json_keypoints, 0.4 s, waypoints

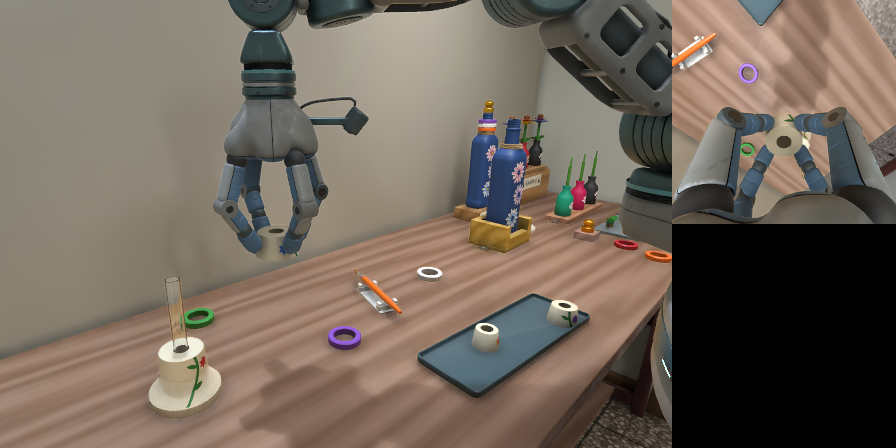R 582 158 210, -1 0 -100, 33 94 -1, 43, tips 0 -30 157, 31 0 157, 0 32 157, -32 0 157. Base. Camera 260 538 379, 50 -81 -30, -85 -53 0
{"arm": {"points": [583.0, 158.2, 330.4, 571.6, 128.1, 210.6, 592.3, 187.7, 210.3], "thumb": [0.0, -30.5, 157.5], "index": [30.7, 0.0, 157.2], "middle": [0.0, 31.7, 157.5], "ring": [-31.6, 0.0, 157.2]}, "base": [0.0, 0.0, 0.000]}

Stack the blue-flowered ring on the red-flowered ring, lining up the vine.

{"arm": {"points": [667.7, 251.4, 328.9, 655.5, 230.9, 208.9, 680.6, 272.0, 209.0], "thumb": [0.0, -17.6, 152.6], "index": [14.1, 0.0, 150.5], "middle": [0.0, 11.9, 149.7], "ring": [-13.9, 0.0, 149.8]}, "base": [0.2, 0.0, 0.000]}
